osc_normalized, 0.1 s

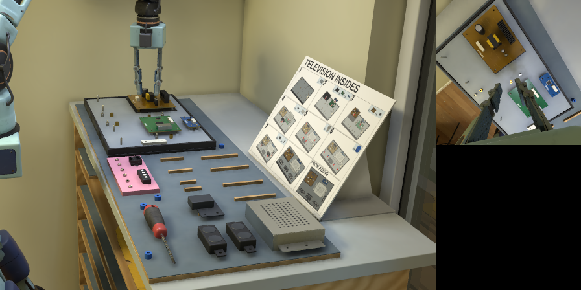R 481 352 124, 1 0 -100, 93 -38 1, 37. Base. Camera 53 -1458 644, 32 88 -35, 95 -32 4

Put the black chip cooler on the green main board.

[-0.047, -0.141, 0.000, 0.004, 0.004, -0.127, 0.46, 0.000, 0.000, 0.000]
